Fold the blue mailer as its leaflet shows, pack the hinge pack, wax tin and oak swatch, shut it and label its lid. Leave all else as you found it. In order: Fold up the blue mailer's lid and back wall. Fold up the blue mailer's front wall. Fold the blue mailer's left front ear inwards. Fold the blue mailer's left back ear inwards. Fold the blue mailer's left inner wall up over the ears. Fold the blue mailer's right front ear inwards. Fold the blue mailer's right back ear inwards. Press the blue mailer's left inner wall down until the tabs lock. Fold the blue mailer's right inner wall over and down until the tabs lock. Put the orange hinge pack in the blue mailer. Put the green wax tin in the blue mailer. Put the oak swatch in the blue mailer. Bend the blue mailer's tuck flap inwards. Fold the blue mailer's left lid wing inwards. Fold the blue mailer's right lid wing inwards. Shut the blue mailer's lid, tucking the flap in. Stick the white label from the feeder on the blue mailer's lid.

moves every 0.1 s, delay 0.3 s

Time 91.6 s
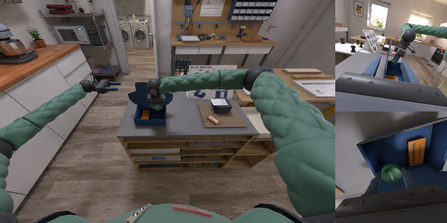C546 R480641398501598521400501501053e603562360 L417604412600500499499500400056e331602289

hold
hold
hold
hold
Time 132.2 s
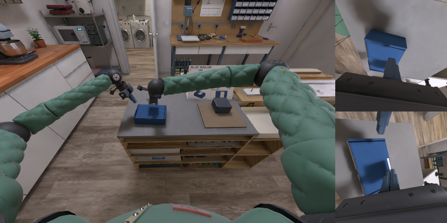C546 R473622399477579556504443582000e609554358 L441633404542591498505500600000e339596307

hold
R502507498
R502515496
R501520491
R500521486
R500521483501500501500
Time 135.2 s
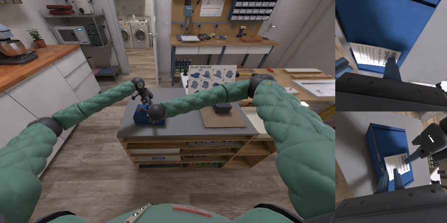C546 R475640380478574563504436577024e609569357 L472647405538593498506500600000e358605322

R548479480e548484475 L500506491
R552481485e552484469 L501507497
R548485487e551489467 L501505499
R530489492e531494478 L500503499
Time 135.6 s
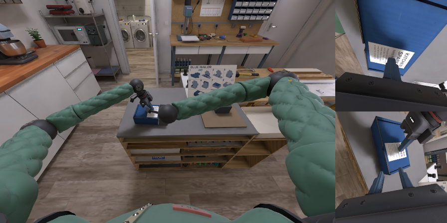C545 R490629367477574563504436577040e624563351 L472646397538593499506499600000e354605318

R511496496e512498492 L500502499
L499497496
R498499500 L499492490
L499492480
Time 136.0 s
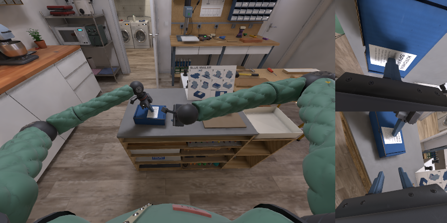C545 R508623363477574563504436577040e643558339 L471648397538593499506499600000e353607318

L499495473
L499501480
L500505491
L501507497
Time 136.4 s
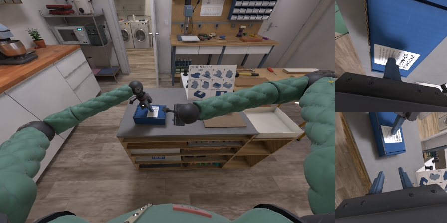C546 R509623362478574563504436577040e643557338 L472646392538593498506500600000e352606316

L501506499
hold
L499501499500500500540
L494490499
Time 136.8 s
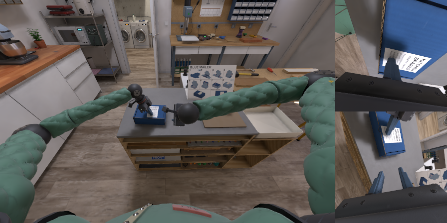C545 R508623362478574563504436577040e643557339 L471648388538593498506499600000e350607314

L485477498
L473469498
L463471497e479480488
L456472497
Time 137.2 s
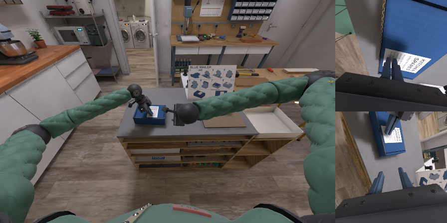C545 R508623362478574563504436577040e643557339 L470647387538593498506500600016e349606313

L454472497
L454473497
L457475498
L474485499
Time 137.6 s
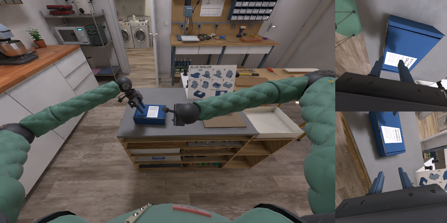C545 R509623362478574563504436577040e643557339 L456634387538593499506499600040e339598307

hold
hold
L502498499
hold
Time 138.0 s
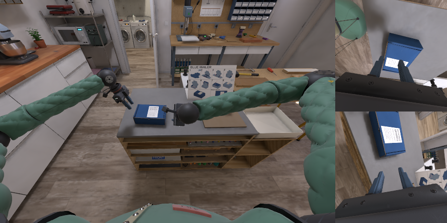C545 R509623362478574563504436577040e644557339 L439625386538593499506499600040e330591298

hold
hold
hold
L501498499
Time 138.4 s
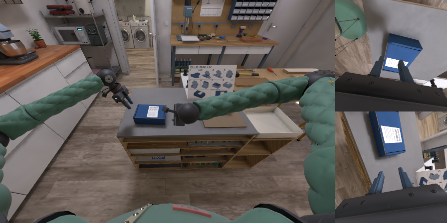C545 R509623362478574563504436577040e643557339 L439625386538593498506500600040e330591298

hold
hold
hold
hold
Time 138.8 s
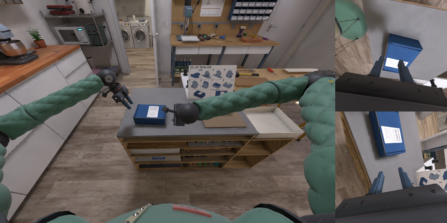C545 R509623362478574563504436577040e643557339 L439625386538593498506500600040e330591298

hold
hold
hold
hold
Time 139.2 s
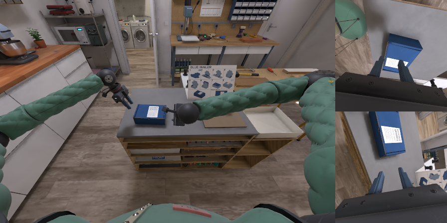C545 R509623362478574563504436577040e643557339 L439625386538593498506500600040e330591298

done
